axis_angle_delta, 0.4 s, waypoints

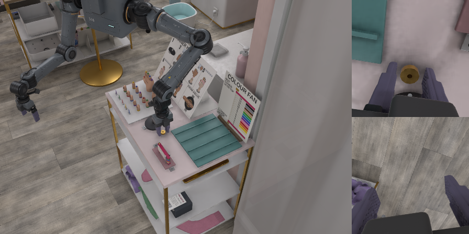R 526 -261 697, 0 0 -100, 0 -100 0, 94. L 319 511 798, 0 0 -100, 87 -50 0, 38. Base. Camera 1297 1164 2097, -60 -36 -71, -51 86 0

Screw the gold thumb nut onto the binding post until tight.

right position: 0.0 0.0 0.1
left position: 0.0 0.0 -0.4; rotation: 0.95 0.30 -0.02 0.8; gripper: 0.0
base: 0.0 0.0 0.0
